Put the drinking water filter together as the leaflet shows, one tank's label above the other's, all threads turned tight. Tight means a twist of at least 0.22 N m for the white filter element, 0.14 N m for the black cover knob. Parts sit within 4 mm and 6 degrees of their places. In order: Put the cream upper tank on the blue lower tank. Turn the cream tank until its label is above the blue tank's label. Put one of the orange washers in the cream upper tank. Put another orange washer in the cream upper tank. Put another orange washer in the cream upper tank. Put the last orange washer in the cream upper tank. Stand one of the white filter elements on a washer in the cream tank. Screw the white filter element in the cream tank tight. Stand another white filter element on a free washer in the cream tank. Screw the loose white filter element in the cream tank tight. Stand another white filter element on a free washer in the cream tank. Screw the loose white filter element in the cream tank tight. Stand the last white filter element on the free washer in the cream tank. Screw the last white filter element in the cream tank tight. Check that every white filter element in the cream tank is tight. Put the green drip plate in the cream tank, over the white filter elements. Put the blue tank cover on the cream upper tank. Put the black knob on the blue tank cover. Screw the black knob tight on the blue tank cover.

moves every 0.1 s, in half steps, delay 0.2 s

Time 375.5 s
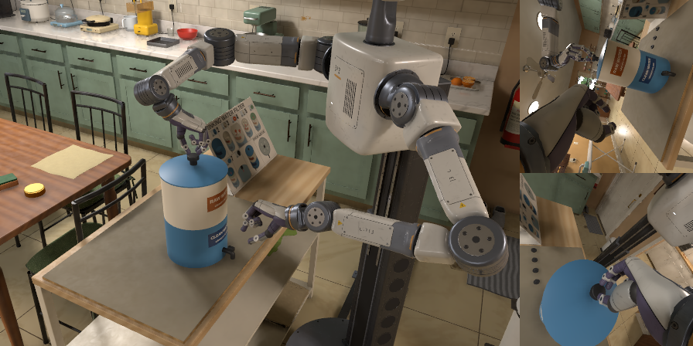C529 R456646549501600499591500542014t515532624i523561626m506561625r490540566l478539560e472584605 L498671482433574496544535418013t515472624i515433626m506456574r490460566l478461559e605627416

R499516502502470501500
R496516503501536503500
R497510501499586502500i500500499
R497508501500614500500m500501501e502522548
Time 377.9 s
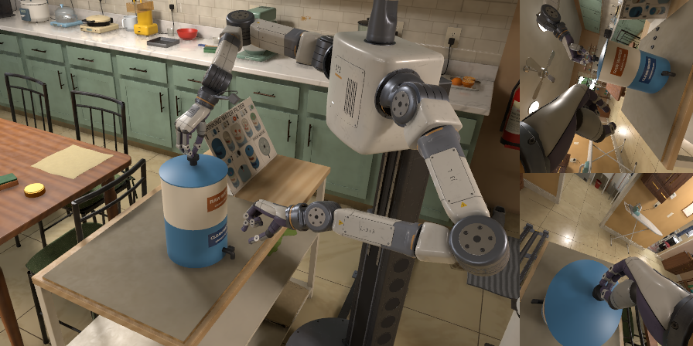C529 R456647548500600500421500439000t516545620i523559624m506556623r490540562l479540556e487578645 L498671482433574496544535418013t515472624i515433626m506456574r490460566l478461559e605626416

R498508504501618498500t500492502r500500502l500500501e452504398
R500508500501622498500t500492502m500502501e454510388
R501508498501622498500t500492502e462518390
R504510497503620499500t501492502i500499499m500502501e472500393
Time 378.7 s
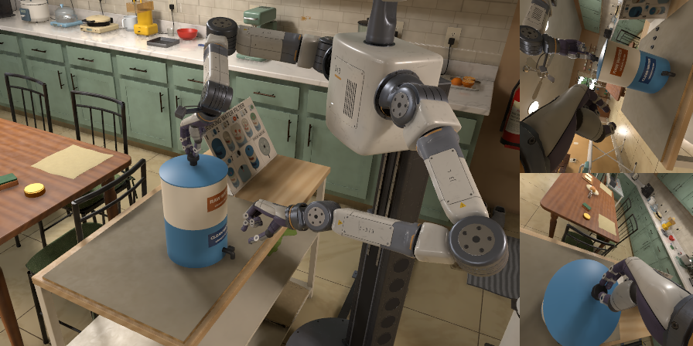C529 R455647549500600500452500588011t514535624i523561625m506561625r490540566l479539559e473574604 L498671482433574495544535418013t515472624i515433626m506456574r490460566l478461559e605627416

R499508497500536500500t502490502
hold
Rt501497501m500499500
Rt500501500
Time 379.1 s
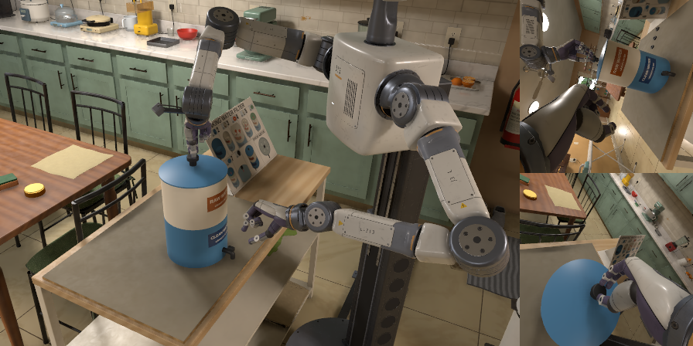C529 R456647549500600500484500599019t516527625i523561625m506562625r490540566l479539559e473569597 L498671482433574496544535418013t515472624i515433626m506456574r490460566l478461559e605627416

R498502499t500500499i500502500m500503501
R498494499t500500499m500504501
R498490499499480502500t499501499
R497492501499436502500t499502499m500501500
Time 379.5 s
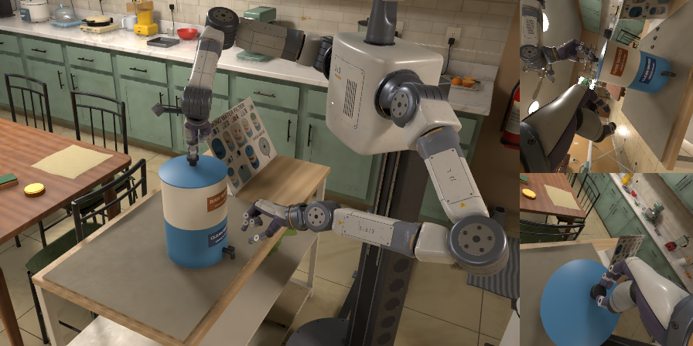C529 R456647549500600500484500599020t516527625i523562625m506562625r490540566l479539559e473569597 L498671482433574496544535418013t515472624i515433626m506456574r490460566l478461559e605627416

R501498503500400500500t500505499i500499500m500498499e509470543
R502498501500384500500t501515496i499494498m500492497r500501498l500500499
R502498501500380500500t500504499i500499499m500498499r499500500l500500501e517472576
R500500500500382500500t501515495i499493498m500493497r500500498l500500499
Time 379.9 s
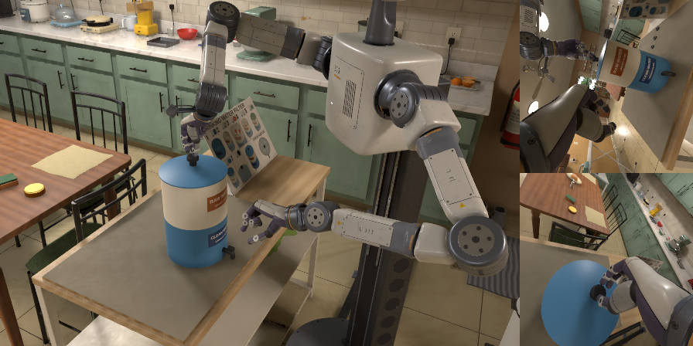C529 R455646549500600500439500580017t515530624i523562625m506563625r490540566l479539559e474565602 L498671482433574496544535418013t515472624i515433626m506456574r490460566l478461559e605627416

R500502500498382499500t500498501i500502501m500501501r500500501l500500501e527490600
R500502500498384499500t501510497i499495499m500494498r500500498l501500498e530518615
R501500503500384500500t499491504i501504502m500504503r500500501l501500501
R501500503500388500500t499492503m500504502
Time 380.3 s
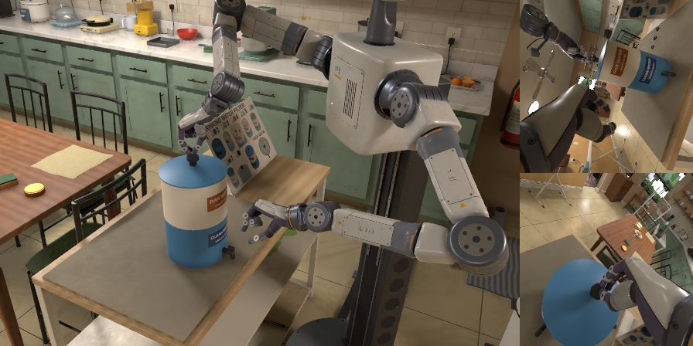C529 R455646549500600500400500508003t516540621i523559624m506558623r490540565l478539559e478561619 L498671482433574496544535418013t515472624i515433626m506456574r490460566l478461559e605626416

R499498502497396501500m500505502
R497500501498416499500e528494546
R496500498498430499500
R496500498498440499500
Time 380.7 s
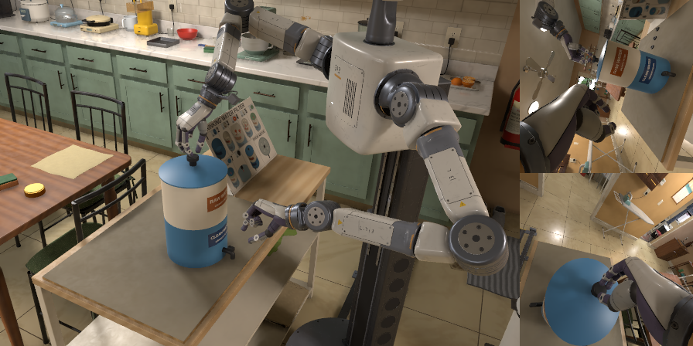C529 R456646549500600501422500437013t515533624i524561626m506561625r490540566l479539560e486565639 L498671482433574496544535417013t515472624i515433626m506456574r490460566l478461559e605626416

R496500498498442499500
R497498501500446500500e502514510
R497500501500446500500e496548516
R499502502500446500500e494568520
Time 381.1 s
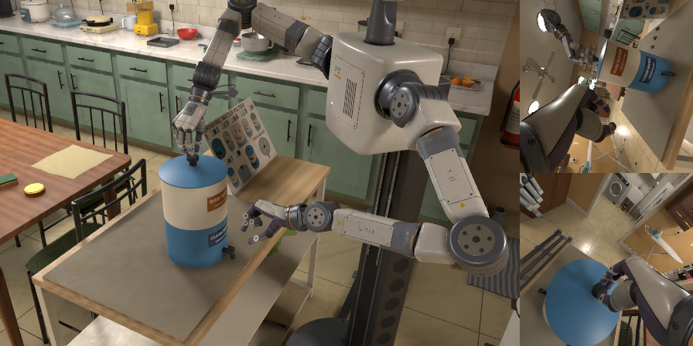C529 R455646549500600500456500410014t515533624i524561626m506562625r490540566l479539560e488562641 L498671482433574496544535418013t515472624i515433626m506456574r490460566l478461559e605626416

R499500502500444500500e492570511
R500500500500430500500e487578500
R501500498498414499500e477582479
R501502498498400499500
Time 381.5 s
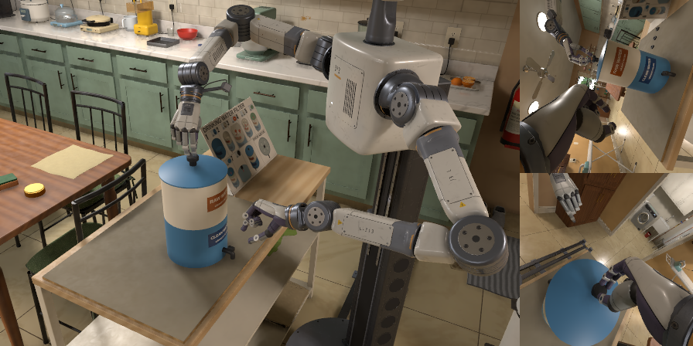C529 R455646549500600501500501400014t515533624i524561626m506562625r490540566l479539560e486577644 L498671482433574496544535418013t515472624i515433626m506456574r490460566l478461559e605626416

R498502499500390500500
R498500499500382500500e454514411
R501500498500378500500
R501500498500380500500e462500392
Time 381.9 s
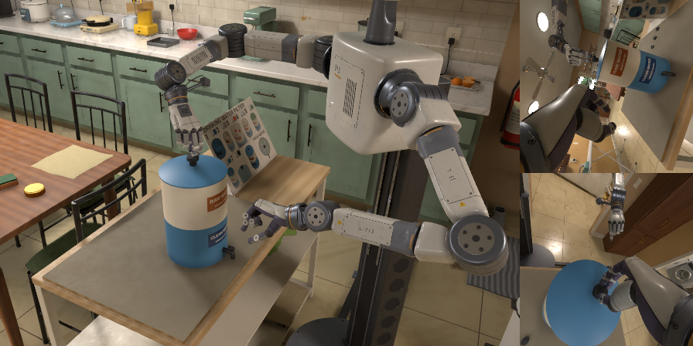C529 R455646549500600500568500427014t515533624i524561626m506562625r490540566l479539560e479587632 L498671482433574495544535417013t515472624i515433626m506456574r490460566l478461559e605627416

R501500498502380501500e471490395
R498498499501380503500e479480401
R497498501501378503500
R499500502503380504500e491466421
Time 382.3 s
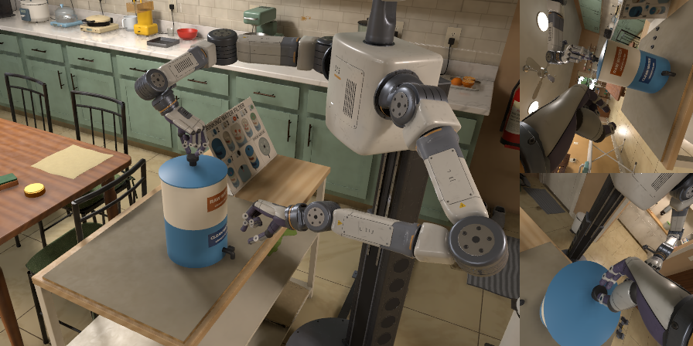C529 R456646549501600499600499491014t515533624i524561626m506562625r490540566l479539560e474587616 L498671482433574496545535418013t515472624i515433626m506456574r490460566l478461559e605627416

R499500502503380504500
R497502501504402502500
R499512502502444501500
R497516501502504501500
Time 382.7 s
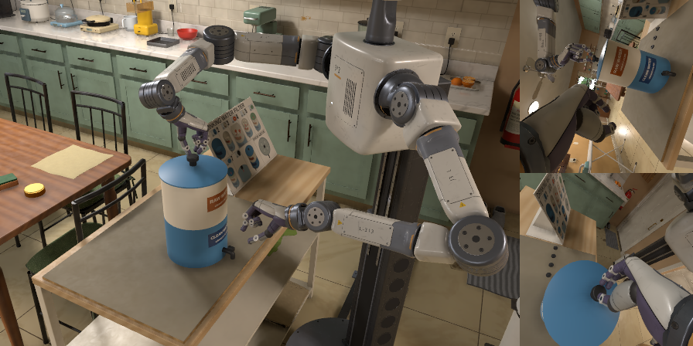C529 R456646549500600499574500568014t515533624i524561626m506562625r490540566l479539560e472582601 L498671482433574496544535418013t515472624i515433626m506456574r490460566l478461559e605626416

R498512504501564503500
R498512504500604500500e501520537
R496512503500620500500e505516559
R495512504501622498500e509512570
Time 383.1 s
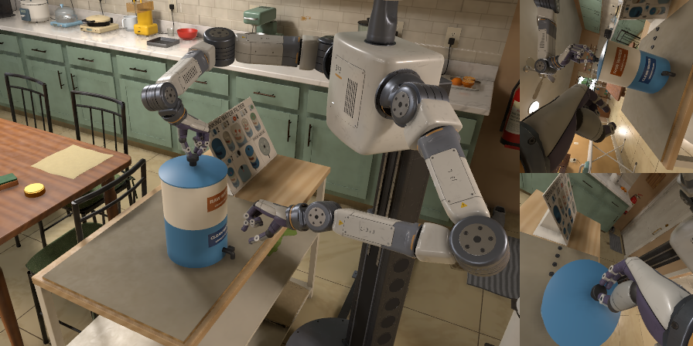C529 R456647548499600500582501558014t514532624i524561626m506562625r490540566l479539560e472583600 L499671482433574496544535418013t515472624i515433626m506456574r490460566l478461559e605626416

R497512505501620498500t503499500e514514586
R497512505501622498500m500499500e522512597
R497510505501622498500t504499501e530502603
R498510508499622497500t505499501e536496604
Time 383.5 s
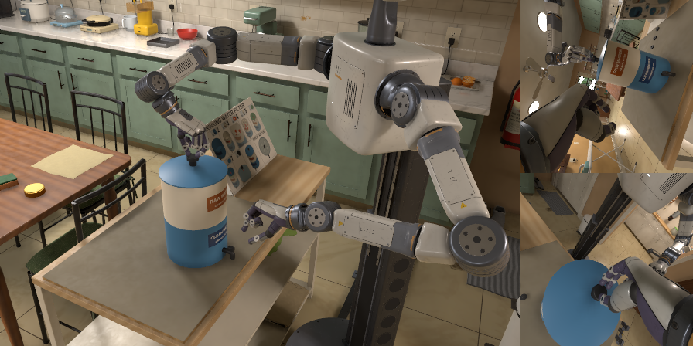C529 R456647548499600500598501478014t512533624i524561626m506562625r490540566l479539560e473585613 L499671482433574496544535418013t515472624i515433626m506456574r490460566l478461559e605627416

R498510508499622497500e542490601
R499510506499616497500t505499501m500498500e545486591
R500510504498604499500e540478570
R500512504500594500500
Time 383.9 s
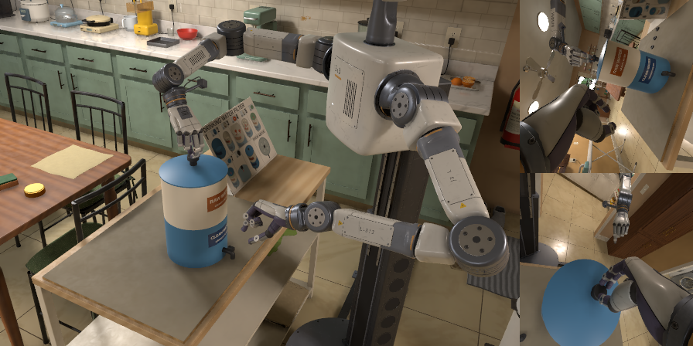C529 R455647548500600501549501413014t515533624i524561626m506562625r490540566l479539560e480584634 L498671482433574496544535418013t515472624i515433626m506456574r490460566l478461559e605627416

R501512503501584498500t503499500
R503512504499574497500
R503512504498568499500t502499500m500498500
R504510502498566499500
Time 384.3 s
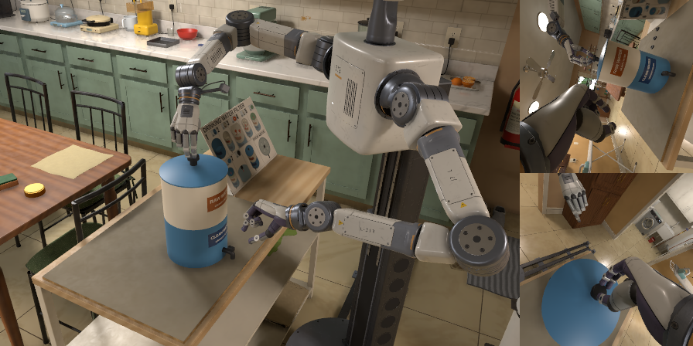C529 R455647549499600501482501402014t516532624i524561626m506562625r490540566l479539560e487576645 L498671482433574496544535418013t515472624i515433626m506456574r490460566l478461559e605626416

R505510503499568497500
R505510503499570497500t501500500
R504510502498570499500
R502510501500578500500
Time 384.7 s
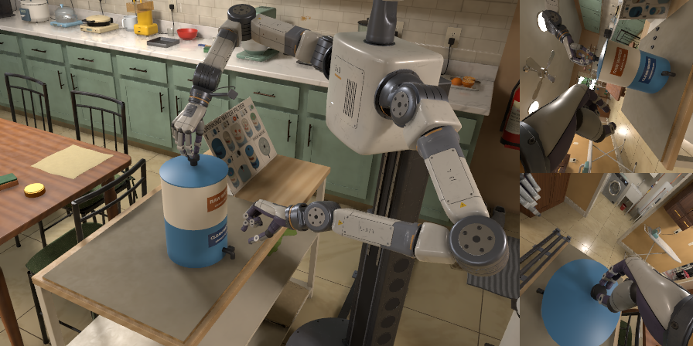C529 R455647549500600500445500416015t517531625i524561626m506562625r490540566l479539560e488573645 L498671482433574496544535418013t515472624i515433626m506456574r490460566l478461559e605626416

R501510503499594497500t500501500
R502510501499606497500e459506431
R502510501498616499500t500502500e453502408
R503510499500620500500e453502392
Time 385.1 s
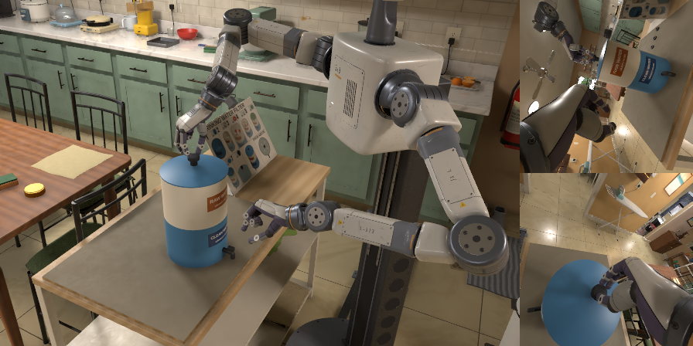C529 R455647549500600500408500460016t516531625i524561626m506562625r490540566l479539560e485576641 L498671482433574496544535418013t515472624i515433626m506456574r490460566l478461559e605626416

R503510499501622498500t500502500e458510386
R503510499501622498500m500497500e466520392
R503510499501622498500t501503499e477500398
R503510499501620498500t501503499e488468397
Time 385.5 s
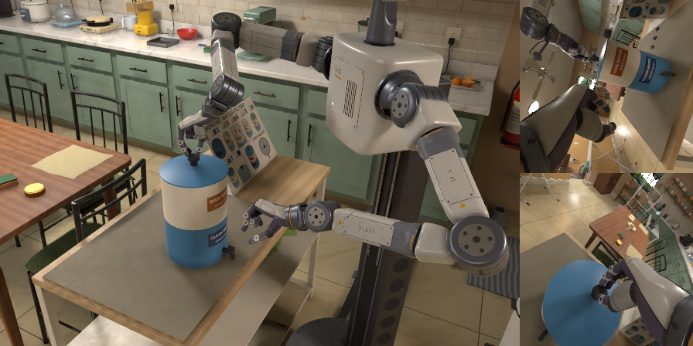C529 R455647549499600499409500540016t515531625i524561626m506562625r490540566l479539560e476576622 L498671482433574495544535418013t515472624i515433626m506456574r490460566l478461559e605627416

R501510498501620498500e497454406
R502510496500604500500t501504499m499497500e503460425
R500508496500562500500e503478459
R499508497500524500500t501504499e501494485
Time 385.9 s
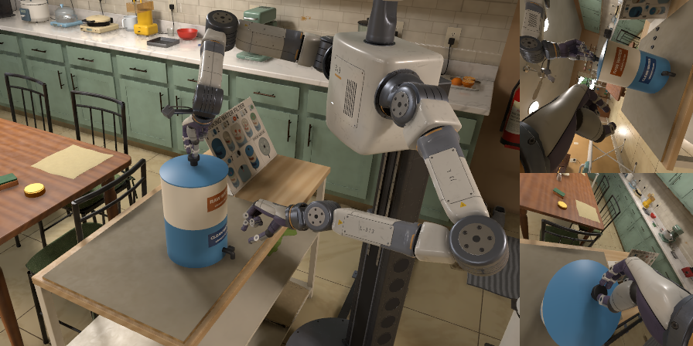C529 R455647549500600500467500594016t515531625i524561626m507562625r490540566l479539560e473572602 L498671482433574495544535418013t515472624i515433626m506456574r490460566l478461559e605627416

Re499502497
hold
Rt501501499i500502499m500499499
R498502499i500502500m500500499
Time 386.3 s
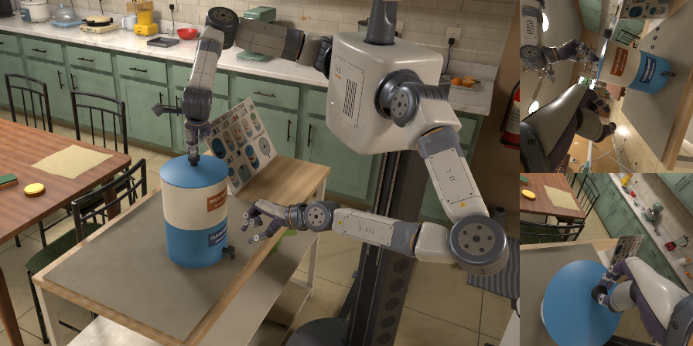C529 R455647549500600501484499599014t515532624i524561626m506561626r490540566l479539560e473568597 L498671482433574496544535418013t515472624i515433626m506456574r490460566l478461559e605626416

R498494499498498499500
R497492501497464501500t501500500m500501500
R499494502499418502500t500500501i500498500m500500501e508472533
R502498501500390500500t500502500i500497499m500498500
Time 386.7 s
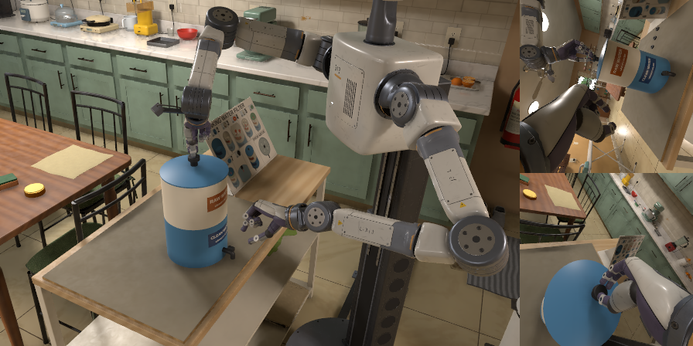C529 R455647549500600500482500598014t516533623i524563626m506561625r490540566l479539560e473568597 L498671482433574496544535418013t515472624i515433626m506456574r490460566l478461559e605626416

R502498501500382500500t499500501i500498500m500499500e514470568
R502500501500380500500
R501500503500382500500e524482593
R500500500498382499500e527508613
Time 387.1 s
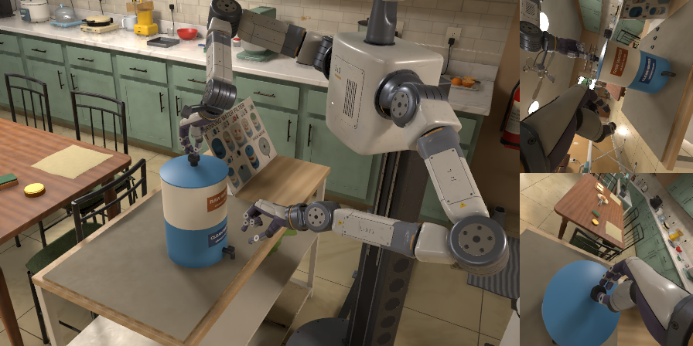C529 R455646549500600500419500559013t515533624i524561625m506561625r490540566l479539560e475563606 L498671482433574496544535418013t515472624i515433626m506456574r490460566l478461559e605626416

R500500500498382499500
R499500502500386500500
R499500502499390502500
R499500502497404501500
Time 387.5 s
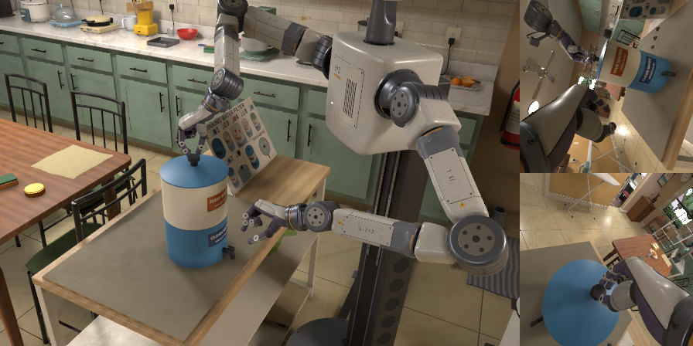C529 R456646549501600501405501470014t515532625i524561626m506561625r490540566l479539560e482564632 L498671482433574496544535418013t515472624i515433626m506456574r490460566l478461559e605626416

R498500499498424499500e524490535
R496500498498438499500
R496500498498442499500
R497500501500444500500
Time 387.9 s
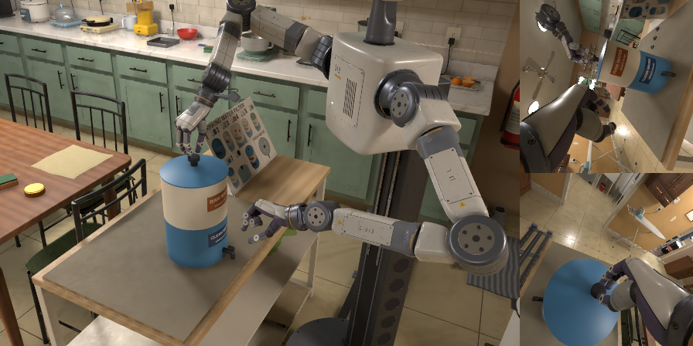C529 R456646549500600501433500425014t515532625i524561626m506561625r490540566l479539560e487564641 L498671482433574496544535418013t515472624i515433626m506456574r490460566l478461559e605626416

R497500501500444500500e499522511
R497500501500446500500e494558520
R499502502500446500500e493574521
R499500502500440500500e489576508
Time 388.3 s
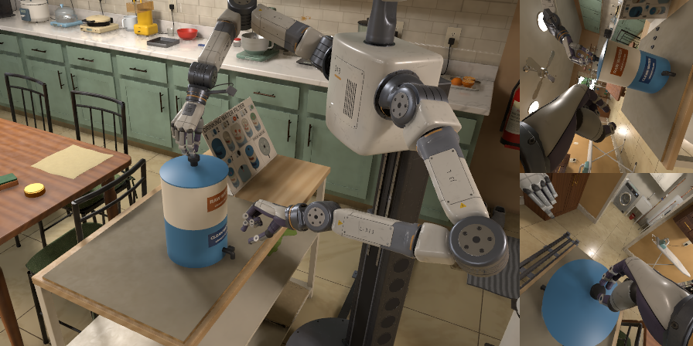C529 R455646549500600500467500406014t515532625i524561626m506561625r490540566l479539560e488563642 L498671482433574496544535418013t515472624i515433626m506456574r490460566l478461559e605627416

R500500500500424500500e483584493
R500500500500410500500
R501502498498396499500
R499500497498388499500
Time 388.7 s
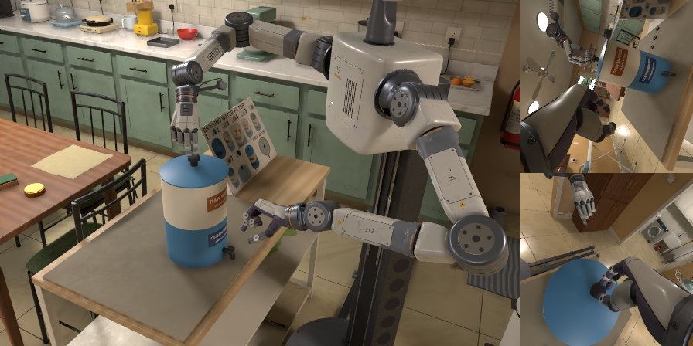C529 R455646549500600501513501401014t515532625i524561626m506561625r490540566l479539560e486579644 L498671482433574496544535418013t515472624i515433626m506456574r490460566l478461559e605626416

R501500498500380500500
R501500498500380500500e459510397
R501500498502380501500e465496394
R500500500502380501500e472486393
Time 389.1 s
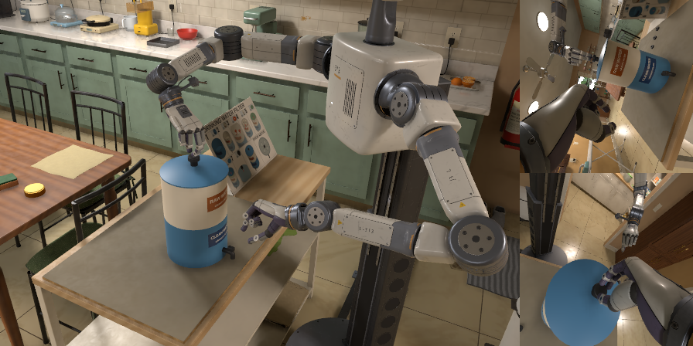C529 R455646549500600500579499439014t515532625i524561626m506561625r490540566l479539560e478587630 L498671482433574495544535418013t515472624i515433626m506456574r490460566l478461559e605627416

R500500500501380503500
R498500499501382503500e489482418
R497500501503380504500e494462425
R497498501503380504500
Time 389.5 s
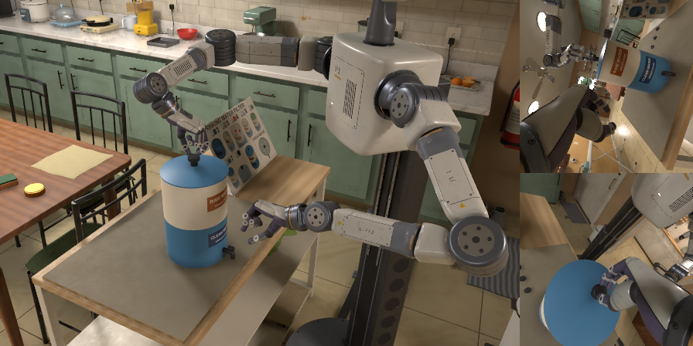C529 R456646548501600499598499518014t515532625i524561626m506561625r490540566l479539560e473586610 L498671482433574496544535418013t515472624i515433626m506456574r490460566l478461559e605627416

R499504502504412502500
R499514502
R498516504502522501500
R496510503499576502500
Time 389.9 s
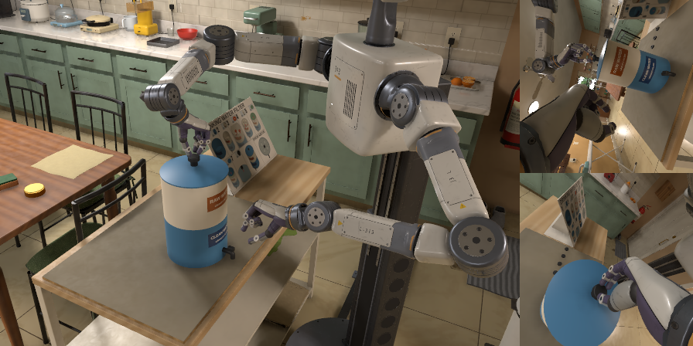C529 R456647549500600500564500577014t515532625i524561626m506561625r490540566l479539560e472581599 L498671482433574496544535418013t515472624i515433626m506456574r490460566l478461559e605627416

R496508503500610500500e503518547
R497508501500622500500m501501501e504512561
R496508500500622500500t502500499e509512577
R497508501500622500500e515510589
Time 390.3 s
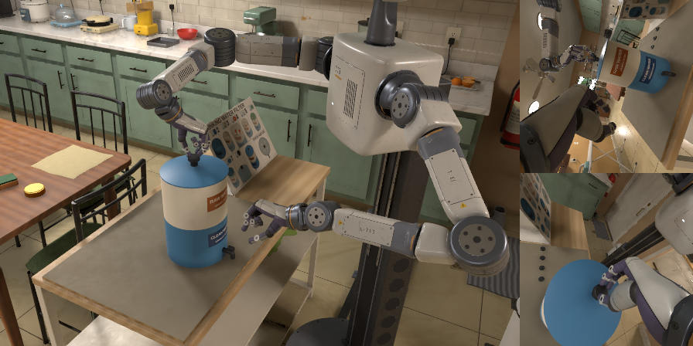C529 R456648549500600500594500534014t514532625i524561626m506561624r490540566l479539560e472584603 L498671482433574496544535418013t515472624i515433626m506456574r490460566l478461559e605627416

R496508503500622500500e525504603
R495508502502624501500e532500607
R494508503500622500500e539494604
R495508504500620500500t500504499i500497499m499499500e545486600
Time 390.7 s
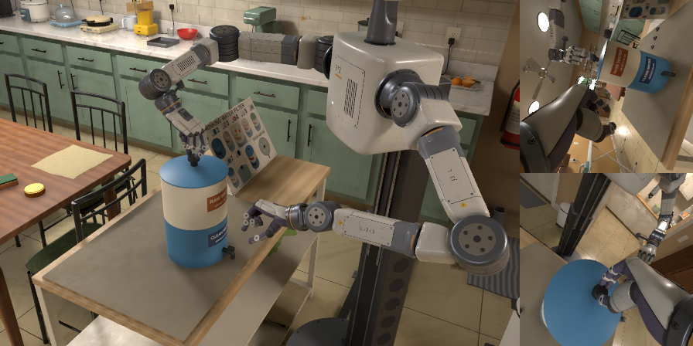C529 R456648548500600500582500443014t516532624i524561626m507561624r490540566l479539560e476585625 L499671482433574496544535418013t515472624i515433626m506456574r490460566l478461559e605626416

R496508503500612500500t500507499i499496499m499498500r500500497l500500498e542480580
R497508501500602500500t500506499e538472565
R496508503500592500500t501506499i499495499r500500497l500500497e531466545
R497508501498582499500t501507498i499494498m500498499r500500497e522462527
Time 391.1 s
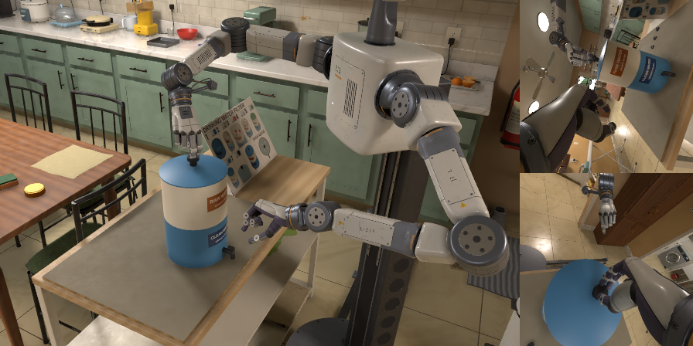C529 R456648549500600501528501404013t515533624i524561626m506560624r490540564l479539559e483582639 L499671482433574496544535418013t515472624i515433626m506456574r490460566l478461559e605627416

R497508501498572499500t501507498r500500497l500500498
R499508502498566499500t501504499i499495499m500499500r500500497l501501498e510476507
R499508502500566500500t501501500i499496499m500502501l500501498e506504510
R499508502500572500500t501500500i499497499r500501499l500501498e500520504
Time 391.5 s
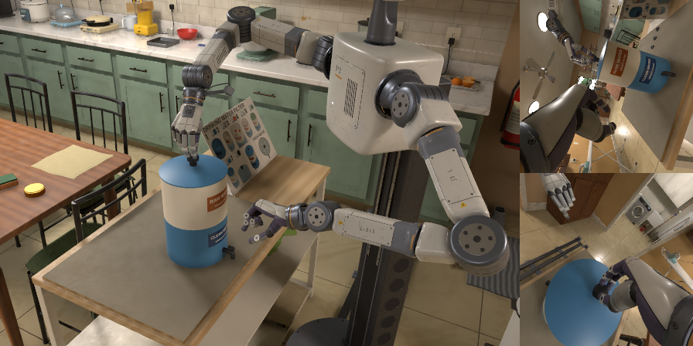C529 R456648549500600500474500404011t514534624i524562626m506558623r490540561l479540556e487575645 L499671482433574496544535418013t515472624i515433626m506456574r490460566l478461559e605626416

R497508501498576499500t501499500m500503501l500500499e494520495
R497508501498580499500r500501501l500500501e485514481
R499506502500590500500t501498500r500500502l500499502e474512464
R497506501500602500500t502502500i499496499m500501501
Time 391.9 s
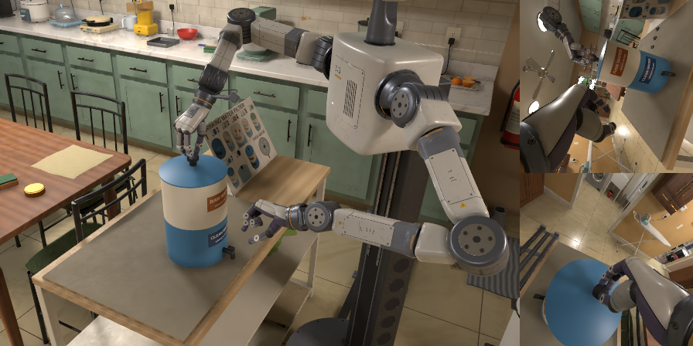C529 R456648549500600500431500428011t514534623i524562626m506559624r490541560l479540554e487576646 L499671482433574496544535418013t515472624i515433626m506456574r490460566l478461559e605627416

R497506501500612500500t501499501i500499499m500502501r500500503l500499502e454506415
R499506502500620500500m501503502
R499506502500620500500t500499501l500500502e457508392
R502506501500622500500r500500502
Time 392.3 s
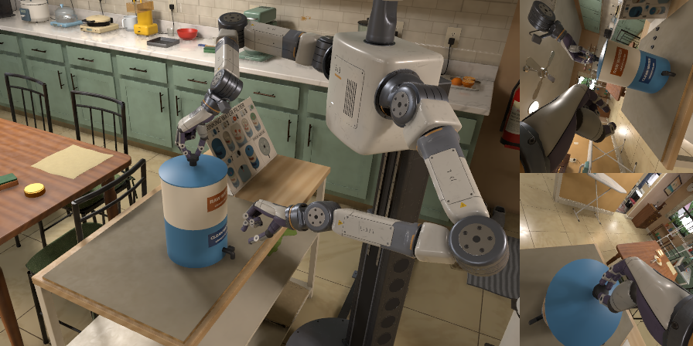C529 R455648549500600500400500491013t515533624i524562625m506560624r491541562l478539556e481578635 L498671482433574496544535418013t515472624i515433626m506456574r490460566l478461559e605626416

R502506501500622500500t501499500i499499500m500503502l501500502e474498394
R504508502501620498500r500500502e485464395
R502508501501620498500m500503502e495442398
R502506501500616500500i500499500m500504503l500500501e501448415
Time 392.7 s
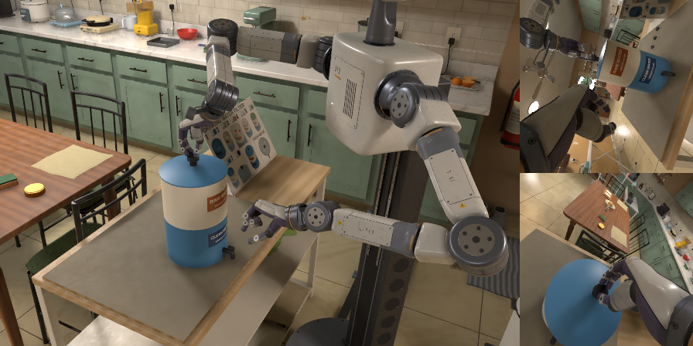C529 R455648549500600500434500575014t515532624i524562625m507560624r491541565l479539559e473576609 L498671482433574496544535418013t515472624i515433626m506456574r490460566l478461559e605627416

R503506499500580500500e504470445
R500506500500536500500
Ri500498500
Rm500504503
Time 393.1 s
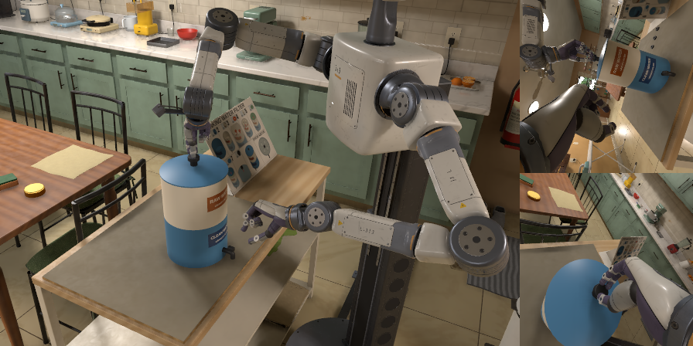C529 R455648549500600500483500599014t515532624i524562626m507561625r490541566l479539559e473569598 L498671482433574496544535418013t515472624i515433626m506456574r490460566l478461559e605627416

Ri500499500
R500504500t500498500i500502500m500508503
R500496500i500503500
R502492501500480500500m499509502
R499494502499436502500i500501500
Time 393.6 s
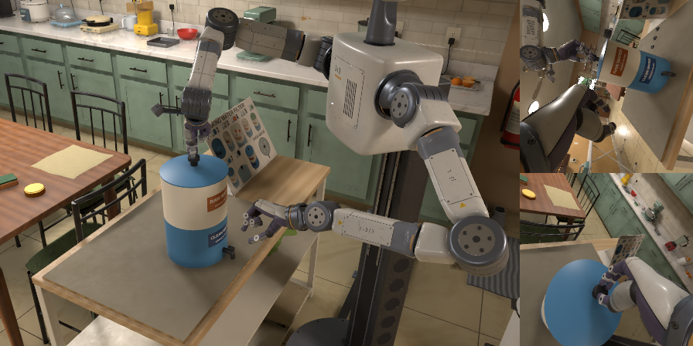C529 R455648549500600500484500599014t515532624i524561626m506561625r490541566l479539560e473569597 L498671482433574496544535418013t515472624i515433626m506456574r490460566l478461559e605627416

R499498502497400501500t500503499i500498499m500495498e508472545
R502498501498384499500t500509498i499494499m500489497r500500499l500500499
R502498501500380500500t500503500i500498500m501495498r500499500l501500500e517472576
R502500501500380500500t501512497i499494499m500494497r500500498l500500498
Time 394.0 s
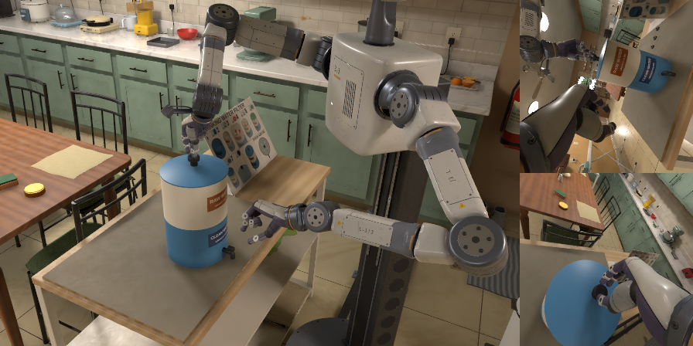C529 R455647549500600500440500580017t515532624i524562625m506566626r490541566l479539560e475564605 L498671482433574496544535418013t515472624i515433626m506456574r490460566l478461559e605626416

R500500500500382500500t500496501i500502500m500501500r500500501l500500501e526488602
R500500500500380500500m500501501l500500501e530516619
R499500502497382501500
R498502504497388501500
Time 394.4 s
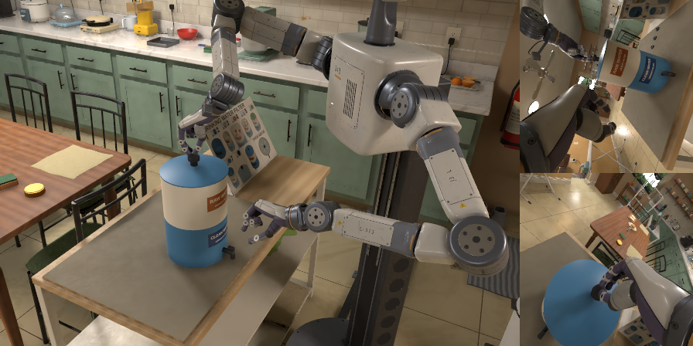C529 R455647549500600500402500519004t516540622i523558625m506559624r491541565l479539558e478562619 L498671482433574496544535418013t515472624i515433626m506456574r490460566l478461559e605627416

R499500502498398499500e537502571
R498500499500416500500
R496498498498432499500
R498500499498440499500
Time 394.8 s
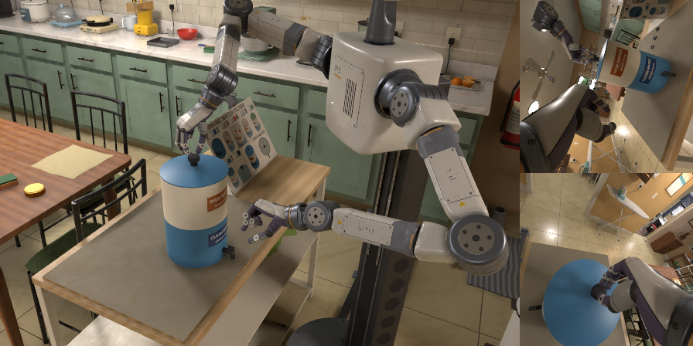C529 R456647549500600501418501443014t515532624i523562625m506561625r491541566l479539560e486565639 L498671482433574496544535417013t515472624i515433626m506456574r490460566l478461559e605626416

R497500501498442499500
R497500501500444500500e500512504
R497500501499444502500e497544514
R500500500499444502500e493568517
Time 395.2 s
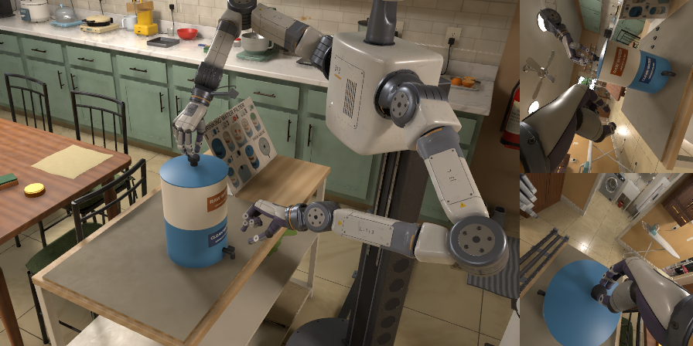C529 R456647549501600500451501413014t515532624i523562625m506561625r491541566l479539560e488562641 L498671482433574496544535418013t515472624i515433626m506456574r490460566l478461559e605626416

R500500500500444500500e493572514
R500500500500432500500e487578500
R500502500500414500500e477582479
R500502500500400500500
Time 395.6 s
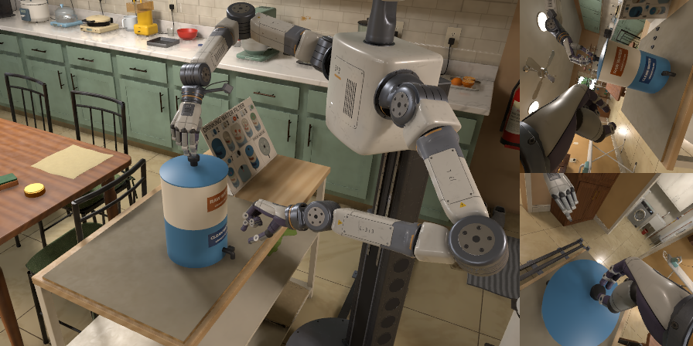C529 R455646549500600500488500401014t515532624i523562625m506561625r491541566l479539560e487573644 L498671482433574496544535418013t515472624i515433626m506456574r490460566l478461559e605626416

R498502499500390500500
R499500497500384500500e455520409
R499498497500382500500
R501498498500378500500e462496392
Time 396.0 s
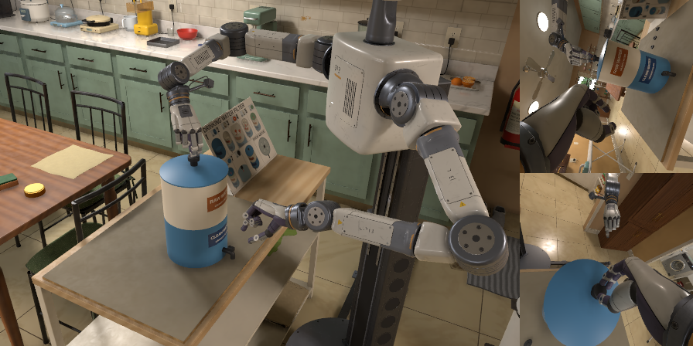C529 R455647549500600500552500414014t515532624i523562625m506561625r491541566l479539560e481586636 L498671482433574495544535417013t515472624i515433626m506456574r490460566l478461559e605626416

R501500498502378501500e470484392
R500498500502380501500
R500498500502380501500e487482412
R499504502504400502500
